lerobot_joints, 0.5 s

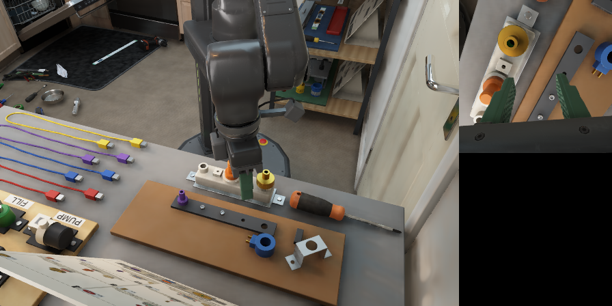R joints 15 59 58 5 64 82, 666 -206 76, 1 8 -100, 99 -15 0, 46. Torso joints 470. Camera 1055 -367 527, -70 24 -67, 33 94 0
{"j1.pos": 14.6, "j2.pos": 59.2, "j3.pos": 57.8, "j4.pos": 5.3, "j5.pos": 63.7, "j6.pos": 81.6, "grip.pos": 42, "t1.pos": 470.3}

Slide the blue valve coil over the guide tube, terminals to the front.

{"j1.pos": 12.8, "j2.pos": 60.5, "j3.pos": 55.7, "j4.pos": 0.0, "j5.pos": 63.8, "j6.pos": 67.5, "grip.pos": 42, "t1.pos": 470.3}
